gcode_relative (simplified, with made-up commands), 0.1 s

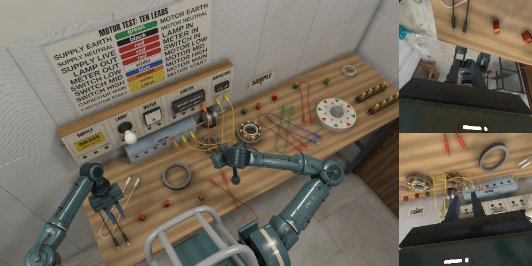R 426 -280 243, 58 -1 -82, -1 100 -1, 26. L 416 150 166, -57 -5 -82, 7 -100 1, 26. Base. Camera -74 69 1288, 50 -27 -83, -48 -88 -1

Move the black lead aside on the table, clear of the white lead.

M100 (base) 0.1 9.1 0.1
